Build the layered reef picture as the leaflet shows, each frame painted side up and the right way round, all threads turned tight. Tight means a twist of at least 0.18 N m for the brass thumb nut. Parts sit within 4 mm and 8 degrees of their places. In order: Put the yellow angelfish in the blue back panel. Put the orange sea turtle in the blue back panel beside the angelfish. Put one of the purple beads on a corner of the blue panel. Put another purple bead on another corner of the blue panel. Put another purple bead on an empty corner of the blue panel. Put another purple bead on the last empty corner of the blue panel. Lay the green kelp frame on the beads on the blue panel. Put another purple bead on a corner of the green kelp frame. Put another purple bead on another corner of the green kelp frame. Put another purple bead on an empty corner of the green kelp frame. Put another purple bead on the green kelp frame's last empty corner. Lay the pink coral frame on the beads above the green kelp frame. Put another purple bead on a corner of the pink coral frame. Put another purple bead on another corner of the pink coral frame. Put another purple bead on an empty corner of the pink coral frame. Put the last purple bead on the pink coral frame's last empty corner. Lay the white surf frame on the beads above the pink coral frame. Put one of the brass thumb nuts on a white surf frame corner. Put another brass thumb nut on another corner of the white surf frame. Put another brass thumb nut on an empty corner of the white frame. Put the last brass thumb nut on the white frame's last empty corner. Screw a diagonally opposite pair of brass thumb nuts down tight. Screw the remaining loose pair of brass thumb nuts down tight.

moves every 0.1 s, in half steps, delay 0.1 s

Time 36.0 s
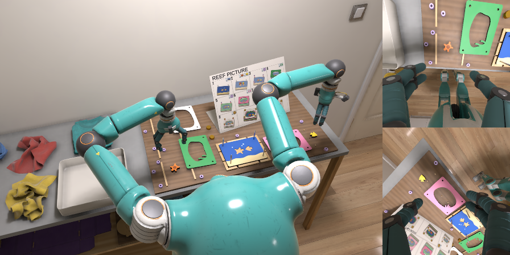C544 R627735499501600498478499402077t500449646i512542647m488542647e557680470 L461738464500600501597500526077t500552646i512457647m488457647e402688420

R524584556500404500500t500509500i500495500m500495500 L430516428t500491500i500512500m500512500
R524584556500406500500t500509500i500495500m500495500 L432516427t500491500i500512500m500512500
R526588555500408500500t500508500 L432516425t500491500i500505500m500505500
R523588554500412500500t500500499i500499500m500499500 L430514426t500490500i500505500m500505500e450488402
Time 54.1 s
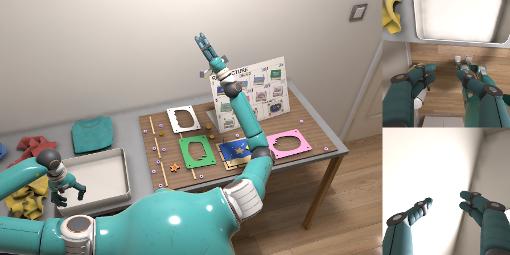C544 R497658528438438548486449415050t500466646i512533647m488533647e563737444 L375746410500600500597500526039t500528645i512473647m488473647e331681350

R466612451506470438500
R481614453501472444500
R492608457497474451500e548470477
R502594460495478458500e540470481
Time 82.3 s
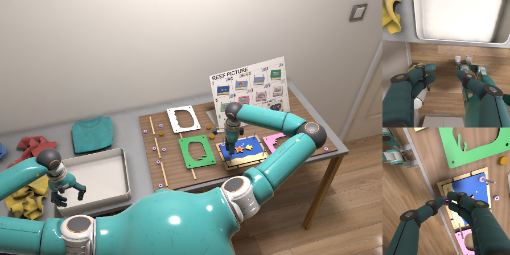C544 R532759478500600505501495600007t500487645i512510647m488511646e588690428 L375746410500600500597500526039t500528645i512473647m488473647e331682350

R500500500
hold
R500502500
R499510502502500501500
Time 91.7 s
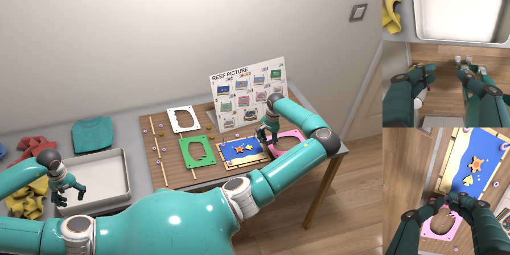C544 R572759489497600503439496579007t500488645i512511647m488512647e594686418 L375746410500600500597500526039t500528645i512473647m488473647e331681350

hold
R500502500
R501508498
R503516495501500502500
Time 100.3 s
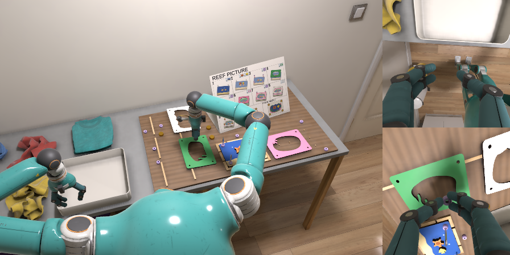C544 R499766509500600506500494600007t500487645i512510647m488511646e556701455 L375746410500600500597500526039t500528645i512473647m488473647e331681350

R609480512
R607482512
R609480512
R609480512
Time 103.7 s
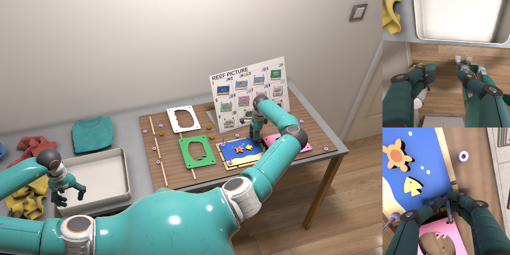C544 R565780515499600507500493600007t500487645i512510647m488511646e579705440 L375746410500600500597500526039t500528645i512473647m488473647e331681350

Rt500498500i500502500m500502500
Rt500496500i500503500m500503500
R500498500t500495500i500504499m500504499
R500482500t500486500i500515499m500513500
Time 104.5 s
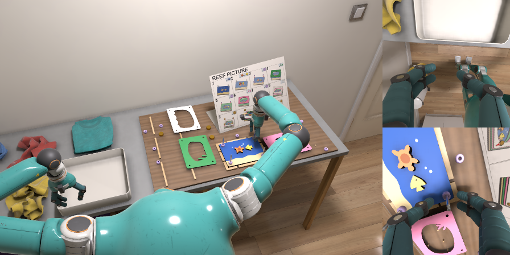C544 R565769515499600508500492600053t500463645i512533647m488533647e580699439 L375746410500600500597500526039t500528645i512473647m488473647e331681350

R430448486498462501500e491472507
R406478482498448499500
R395498481498440499500
R395508479498436499500
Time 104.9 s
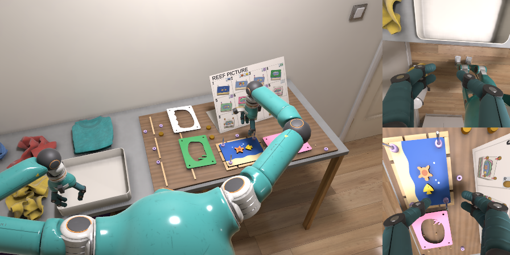C544 R548760512498600506470493595057t500462645i512537647m488536647e577696441 L375746410500600500597500526039t500528645i512473647m488473647e331681350

R392510478498432501500
R392512478499428502500
R395512479501426502500e460510530
R395512479501426502500e455510531
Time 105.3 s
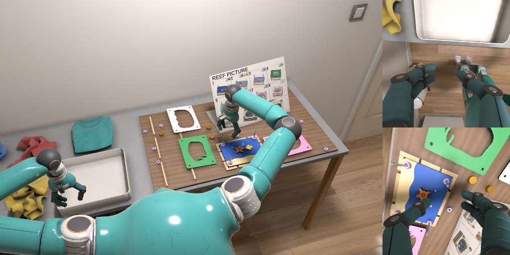C544 R525762508495600503426494568058t500462645i512537647m488536647e570699447 L375746410500600500597500526039t500528645i512473647m488473647e331681350

R395512479501426502500e449514533
R394516477499428502500e445518534
R393512480501432504500e441516533
R393514480501438504500e436518530
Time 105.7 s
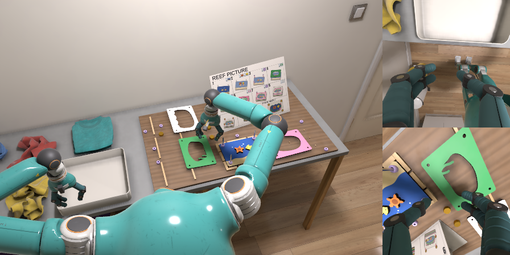C544 R502765504494600500402494519058t500462645i512537647m488536647e558702454 L375747410500600500597500526039t500528645i512473647m488473647e331682350

R399518480501444504500e435518526
R419530483501454502500
R441538489501468502500
R469526494501484502500
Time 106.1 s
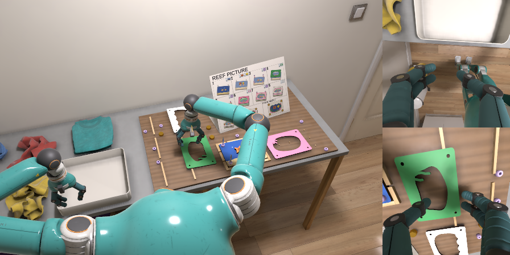C544 R482770500493600498402492481058t500462645i512537647m488536647e546707459 L375747410500600500597500526039t500528645i512473647m488473647e331681350

hold
hold
hold
R500500500
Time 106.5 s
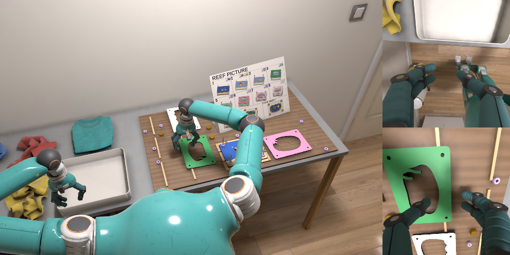C544 R480772499492600498403492476058t500462645i512537647m488536647e545708459 L375746410500600500597500526039t500528645i512473647m488473647e331681350

hold
R499512502502500499500t500505500i500495500m500495500
R499532504
R500546506504500499500t500505500i500495500m500495500
R498546507t500505500i500495500m500495500
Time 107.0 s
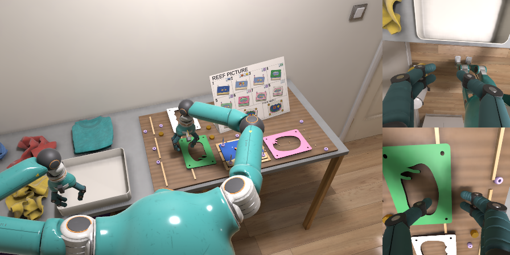C544 R480777500493600499403492477050t500466645i512533647m488532647e544710459 L375746410500600500597500526039t500528645i512473647m488473647e331681350

R497538503t500505500i500495500m500495500
R501524502t500505500i500495500m500495500
R500512500t500505500i500495500m500495500
Rt500505500i500495500m500495500
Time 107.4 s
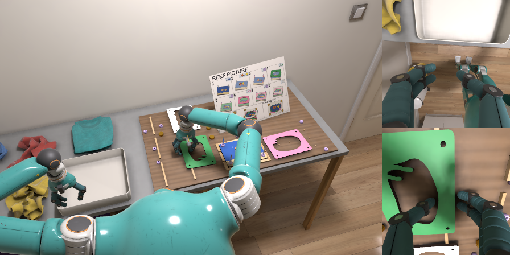C544 R480784501493600500403493476039t500471645i512527647m488527647e543713459 L375746410500600500597500526039t500528645i512473647m488473647e331681350

Rt500505500i500495500m500495500
Rt500505500i500495500m500495500
Rt500505500i500495500m500495500
Rt500505500i500495500m500495500
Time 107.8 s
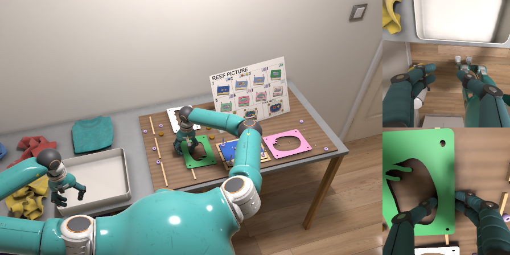C544 R480784501493600500403493476030t500475646i512522647m488522647e543713459 L375746410500600500597500526039t500528645i512473647m488473647e331681350

Rt500501500i500499500m500499500
Rt500509497i500495498m500494498
Rt500517494i500489496m500489496
R499492498t500522491i500485494m500485494
R500472500501502502500
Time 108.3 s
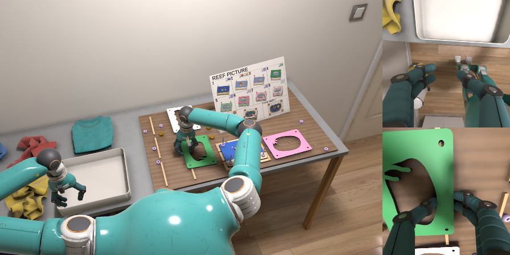C544 R480783501493600500403493476026t500477645i512520646m488520646e543713459 L375747410500600500597500526039t500528645i512473647m488473647e331682350

R503440503500512500500t500521492i500485495m500484495
R509414502498528499500e511450501
R525402501497542497500
R547406504495550495500
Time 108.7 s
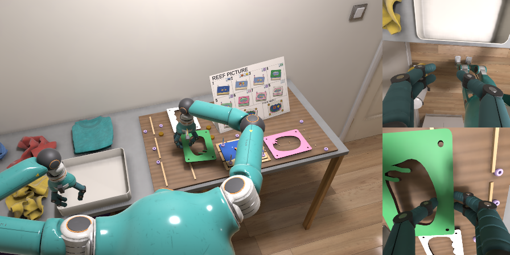C544 R482767501493600501400493495026t500477645i512520646m488520647e547704459 L375746410500600500597500526039t500528645i512473647m488473647e331681350

R568428504495554495500
R584456504495558497500
R595478505497558497500
R597492505496558495500
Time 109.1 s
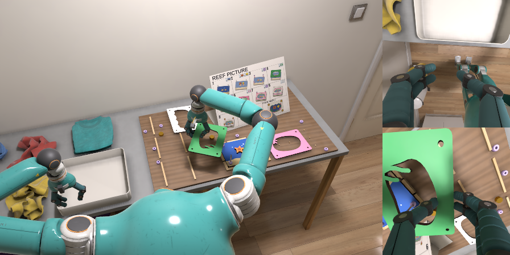C544 R499756502495600500407495537025t500477645i512520646m488520647e559698454 L375746410500600500597500526039t500528645i512473647m488473647e331681350

R595498505495558495500e554484469
R595500505495558495500
R599500506496558495500
R601502505498556494500
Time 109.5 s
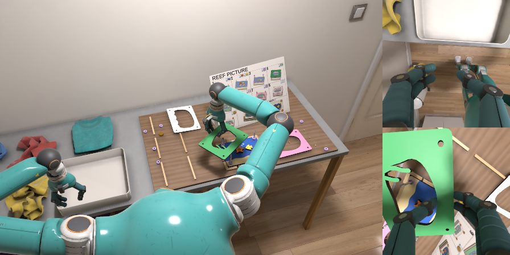C544 R520756503498600499432499573025t500477645i512520646m488520647e570695447 L375746410500600500597500526039t500528645i512473647m488473647e331681350

R605500506499556496500
R609502505499556496500
R601514505499548496500
R578528506499534496500
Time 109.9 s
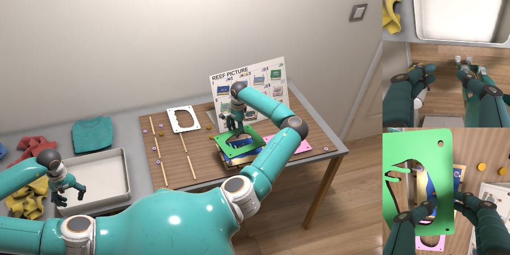C544 R543757504500600499466501594025t500477645i512520646m488520647e579694440 L375746410500600500597500526039t500528645i512473647m488473647e331681350

R549528503499522498500e511498489
R521514500e505496495
hold
R500500500499500498500
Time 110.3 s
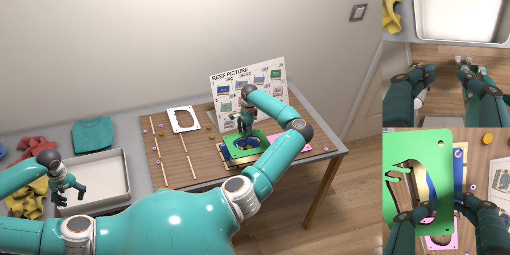C544 R550760504500600499475501597025t500477645i512520646m488520647e581694438 L375746410500600500597500526039t500528645i512473647m488473647e331681350

hold
hold
R495504518502500499500
R491508534504502499500
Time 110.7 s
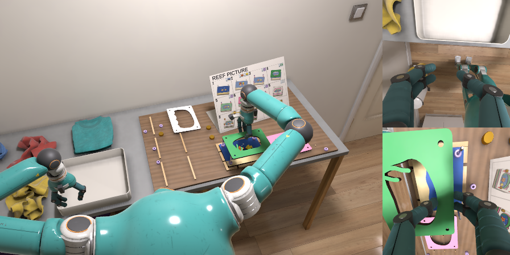C544 R550761505501600499476501597025t500477645i512520646m488520647e580695439 L375746410500600500597500526039t500528645i512473647m488473647e331681350

R487512537
R492516531502502499500t500520492m500483494
R495518520
R498518509502500499500
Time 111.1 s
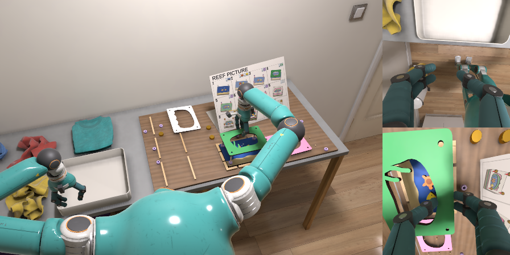C544 R548764512501600501477500597025t500477645i512520646m488520647e575698444 L375746410500600500597500526039t500528645i512473647m488473647e331681350

R499518502
R500520500
R500530500
R500540500
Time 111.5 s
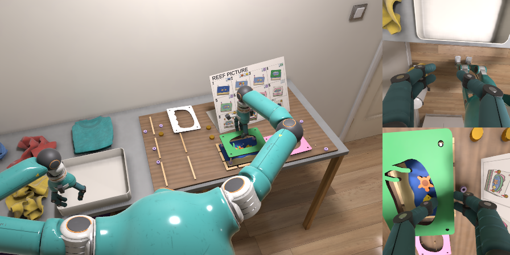C544 R548769513501600501477499597025t500477645i512520646m488520647e575700444 L375746410500600500597500526039t500528645i512473647m488473647e331681350

R500546500
R500544500
R499532498
R499518498
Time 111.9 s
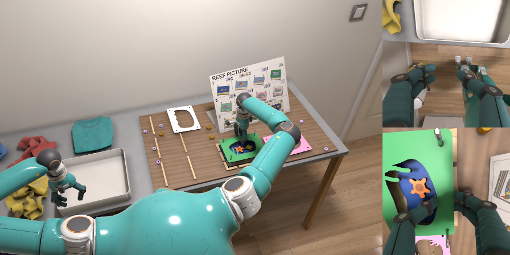C544 R548778513501600501477499597025t500477645i512520646m488520647e574704445 L375746410500600500597500526039t500528645i512473647m488473647e331681350

hold
R500502500
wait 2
R500502500t500515495i500489497m500487496
Rt500505499i500496499m500496499
Rt500499500i500501500m500501500
Rt500498500i500502500m500502500
Rt500497500i500503500m500503500
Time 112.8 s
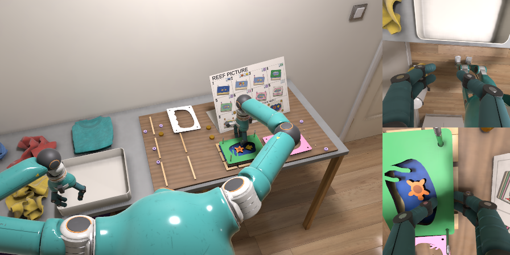C544 R548779512502600501477499597029t500476646i512521646m488521647e574705445 L375746410500600500597500526039t500528645i512473647m488473647e331681350

R500498500t500496500i500504500m500504500
R500482500t500494500i500508500m500508500
R496462499501496502500t500496500
R471454491501486502500e500472500
